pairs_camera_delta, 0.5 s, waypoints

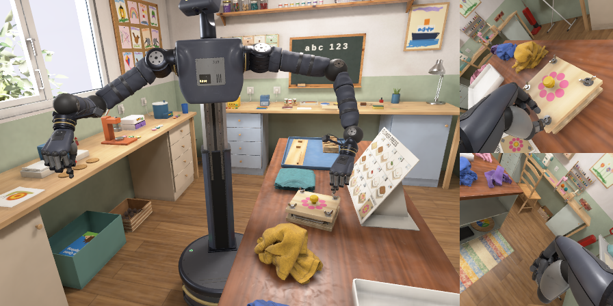R -486 64 878, 4 94 34, 6 33 -94, 0, tips 21 44 80, 17 48 125, 6 43 74, -10 40 66, -22 39 60. L 413 140 1125, 5 94 34, 63 -29 71, 4, tips 15 -33 124, 15 -60 126, 6 -44 74, -10 -40 66, -21 -39 60. Base. Camera 629, -5 -94 -34

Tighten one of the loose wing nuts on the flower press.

R: position x=+0 y=+0 z=+0 thumb thumb_x=+0 thumb_y=+0 thumb_z=+0 index index_x=+0 index_y=+0 index_z=+0 middle middle_x=+0 middle_y=+0 middle_z=+0 ring ring_x=+0 ring_y=-1 ring_z=+1 little little_x=+0 little_y=+0 little_z=+0 | L: position x=+0 y=+0 z=-2 rotation rx=-2.3 ry=-35.9 rz=-12.8 grip=-1 thumb thumb_x=+0 thumb_y=-1 thumb_z=+0 index index_x=+0 index_y=+0 index_z=+0 middle middle_x=+0 middle_y=+0 middle_z=+0 ring ring_x=+0 ring_y=+0 ring_z=+0 little little_x=+1 little_y=+0 little_z=-1 | base forward=+0 left=+0 turn_left=+0.0
